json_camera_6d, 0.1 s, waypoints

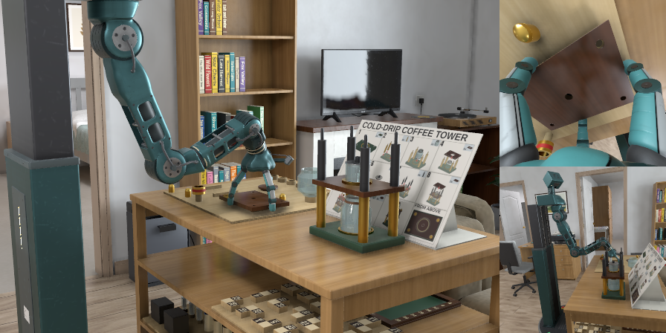R 25 100 1827, 0 98 18, -47 16 -87, 142, tips 0 -82 152, 64 37 155, -70 41 153. Base. Camera 1273, -1 -98 -18
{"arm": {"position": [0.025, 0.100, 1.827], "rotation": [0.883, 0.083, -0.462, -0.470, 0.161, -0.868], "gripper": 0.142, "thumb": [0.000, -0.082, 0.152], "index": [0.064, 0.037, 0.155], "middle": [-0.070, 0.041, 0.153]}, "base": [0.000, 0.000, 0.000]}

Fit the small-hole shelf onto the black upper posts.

{"arm": {"position": [0.026, 0.057, 1.819], "rotation": [0.882, 0.077, -0.464, -0.470, 0.155, -0.869], "gripper": 0.127, "thumb": [0.000, -0.066, 0.156], "index": [0.046, 0.026, 0.158], "middle": [-0.048, 0.026, 0.158]}, "base": [0.000, 0.000, 0.000]}
